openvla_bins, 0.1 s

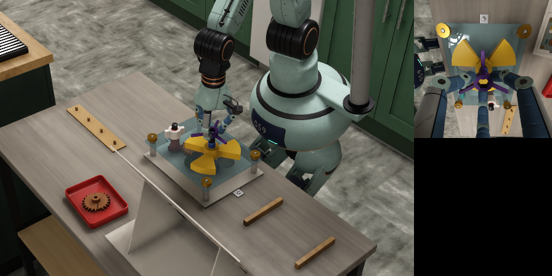R 13 -21 1591, -1 78 63, -98 11 -16, 29, tips 0 -22 146, 20 11 146, -20 11 146. Base. Camera 1115, 2 -78 -63

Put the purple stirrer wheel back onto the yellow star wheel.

128 131 131 128 128 128 25 128 128 128 128 128 128 128 128 128 128 128 128
